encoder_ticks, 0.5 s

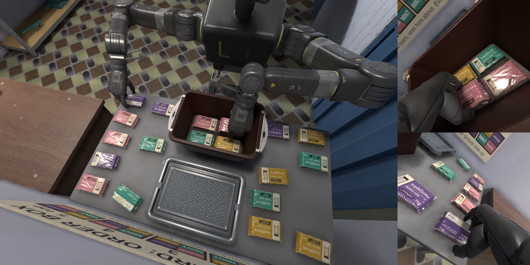R joints 124 104 -95 130 79 -67 26, 418 -408 24, 0 0 -100, 100 6 0, 44, tips 15 6 124, 15 87 125, 6 43 74, -10 40 66, -21 39 59. L joints 129 31 -96 119 88 -85 88, 452 60 53, -27 0 -96, -96 -1 27, 35, tips 17 -13 124, 15 -81 126, 7 -45 63, -10 -43 56, -22 -42 51. Torso joints 103. Base. Camera 782 39 666, -40 -15 -90, -27 96 -4
3461,3228,966,3531,2945,1286,2341,44,15,6,124,15,87,125,6,43,74,-10,40,66,-21,39,59,3518,2403,958,3404,3047,1079,3055,35,17,-13,124,15,-81,126,7,-45,63,-10,-43,56,-22,-42,51,103,0,0,2048

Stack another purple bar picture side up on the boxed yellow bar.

3457,3228,960,3531,2939,1293,2342,19,16,33,121,17,61,122,6,43,71,-10,40,63,-21,39,57,3551,2401,989,3377,3096,1050,3026,40,17,-10,124,15,-84,126,7,-45,65,-10,-42,58,-22,-41,52,104,0,0,2048
